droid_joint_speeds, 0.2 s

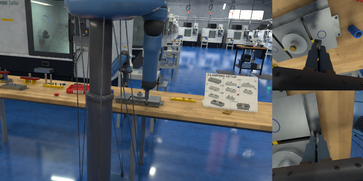R joints -39 13 87 0 -100 -82, 420 61 72, 1 0 -100, -86 -51 -1, 8. L joints 10 -8 131 0 -113 -10, 389 268 179, 17 3 -98, 0 100 3, 9. Torso joints 816. Base. Camera -932 -985 600, 73 63 -27, 66 -75 5

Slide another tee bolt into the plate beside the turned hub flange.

[0.00, 0.01, -0.02, 0.00, 0.01, 0.00, 1.00, 0.00, 0.00, -0.01, 0.00, 0.00, 0.00, 1.00, 0.000, 0.000, 0.000, 0.00]
